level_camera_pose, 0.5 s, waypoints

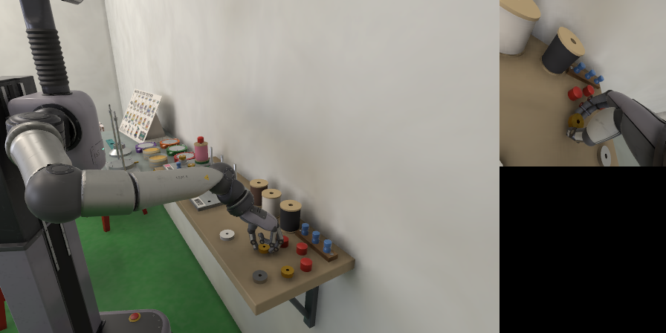R 32 446 594, 0 100 0, 99 0 -14, 23, tips 13 21 105, 20 56 105, 5 56 106, -8 34 55. Base. Camera 462, 0 38 93, 100 1 0
R508611399500600500599500486023t500500500i500500500m500500500r500500500 B500500500

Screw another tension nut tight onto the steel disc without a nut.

R508607399500600500599500486007t501511497i499496499m500494498r500500498
